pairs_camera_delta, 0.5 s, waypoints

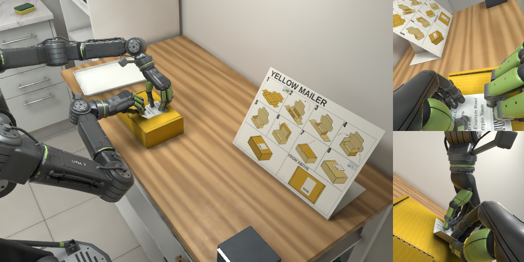R -210 -77 1329, 53 35 77, 63 -77 -8, 0, tips 15 40 123, 20 53 125, 5 54 124, -12 50 121, -28 52 109. L -146 -94 1362, -9 87 49, -88 -30 37, 20, tips 15 -29 125, 21 -65 126, 4 -63 124, -12 -63 121, -27 -67 109. Base. Camera 1761, 0 -76 -65

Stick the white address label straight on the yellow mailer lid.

R: position x=+1 y=+0 z=+1 rotation rx=+0.0 ry=+0.0 rz=+0.0 grip=+30 thumb thumb_x=+0 thumb_y=-20 thumb_z=+0 index index_x=+1 index_y=+13 index_z=+1 middle middle_x=+0 middle_y=+12 middle_z=+1 ring ring_x=+0 ring_y=+16 ring_z=+0 little little_x=+0 little_y=+16 little_z=+0 | L: position x=-1 y=+4 z=+4 rotation rx=+0.0 ry=-0.4 rz=+0.5 grip=+2 thumb thumb_x=+0 thumb_y=+0 thumb_z=+0 index index_x=+0 index_y=+0 index_z=-1 middle middle_x=+0 middle_y=-4 middle_z=+2 ring ring_x=-1 ring_y=-3 ring_z=+1 little little_x=+0 little_y=+0 little_z=+0 | base forward=+0 left=+0 turn_left=+0.0
